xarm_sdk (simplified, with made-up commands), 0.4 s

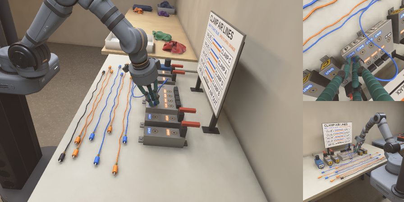R 641 -70 893, 31 25 -92, -21 96 19, 18. Base. Camera 602 -795 1362, 3 84 -54, 100 2 10
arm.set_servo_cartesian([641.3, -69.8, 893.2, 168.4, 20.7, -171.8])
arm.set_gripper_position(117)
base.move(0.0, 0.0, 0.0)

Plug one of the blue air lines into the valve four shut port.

arm.set_servo_cartesian([640.3, -71.0, 887.1, 168.9, 19.7, -171.6])
arm.set_gripper_position(62)
base.move(0.0, -0.1, 0.0)
